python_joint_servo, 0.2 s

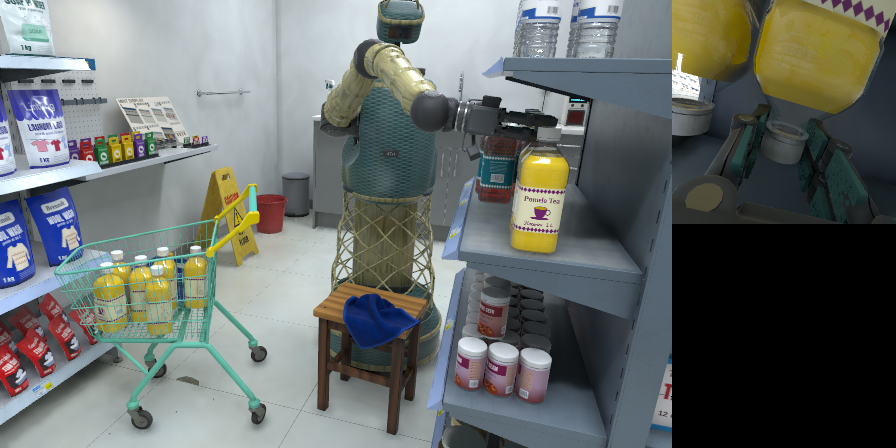R joints 119 -16 8 47 -85 59 72, 1022 288 1107, 23 97 -10, -97 23 0, 40. Torso joints 491. Base. Camera 2030 -36 1195, -95 -9 -29, -10 99 2
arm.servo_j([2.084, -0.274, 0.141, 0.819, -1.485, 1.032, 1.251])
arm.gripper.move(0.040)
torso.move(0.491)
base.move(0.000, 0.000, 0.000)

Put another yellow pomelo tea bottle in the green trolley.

arm.servo_j([2.125, -0.246, 0.142, 0.891, -1.476, 1.057, 1.215])
arm.gripper.move(0.030)
